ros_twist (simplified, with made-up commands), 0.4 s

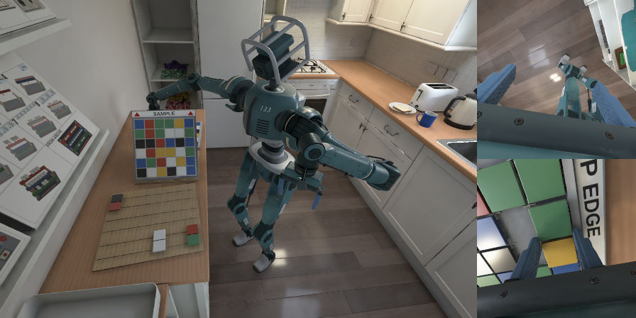R 338 -708 41, -1 0 -100, 83 -55 -1, 46. L 271 401 296, 0 0 -100, 34 -94 0, 110. Base. Camera 771 692 876, -50 -61 -62, -79 61 4

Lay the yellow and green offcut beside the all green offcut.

right_twist: {linear: {x: 0.001, y: 0.001, z: -0.016}, angular: {x: 0.00, y: 0.00, z: 0.02}}
right_gripper: {position: 0.057}
left_twist: {linear: {x: 0.000, y: 0.000, z: 0.000}, angular: {x: 0.00, y: 0.00, z: 0.00}}
left_gripper: {position: 0.110}
cmd_vel: {linear: {x: 0.000, y: 0.000}, angular: {z: 0.000}}
